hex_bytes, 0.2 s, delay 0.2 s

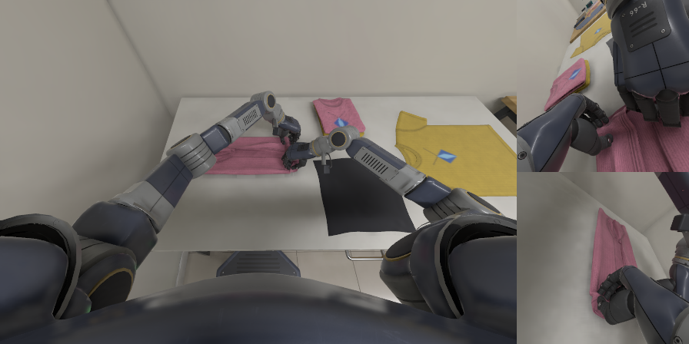R 137 592 361, 0 100 0, -94 0 34, 0, tips 17 46 118, 21 60 123, 4 60 122, -12 63 121, -28 64 109. L 131 590 493, 1 100 0, -98 1 -17, 20, tips 15 -28 125, 21 -62 126, 4 -63 125, -13 -62 122, -28 -65 109. Base. Head 0 60. Camera 1408, 0 87 50, 100 0 0

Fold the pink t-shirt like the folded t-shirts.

80E81B7FF800800800FFF80080D8047FF7EE7F98027ED8028007E18007FF7F080080081C7FF800800800F878017D780280083180D800827801800831801805829800800800800800800
